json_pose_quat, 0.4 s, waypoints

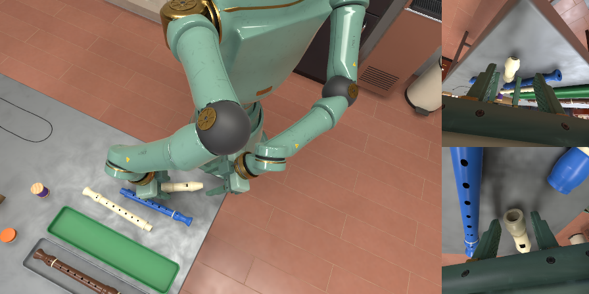R 301 -413 21, 14 34 -93, -92 38 0, 46. L 353 -298 60, -25 -59 -77, 92 -39 0, 56. Camera 585 -464 852, -35 28 -89, 46 88 9
{"right": {"position": [0.301, -0.413, 0.021], "rotation": [0.158, -0.546, 0.816, 0.104], "gripper": 0.046}, "left": {"position": [0.353, -0.298, 0.060], "rotation": [0.188, 0.783, 0.519, -0.285], "gripper": 0.056}}

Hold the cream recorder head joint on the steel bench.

{"right": {"position": [0.308, -0.399, 0.051], "rotation": [0.158, -0.549, 0.814, 0.104], "gripper": 0.019}, "left": {"position": [0.349, -0.293, 0.058]}}
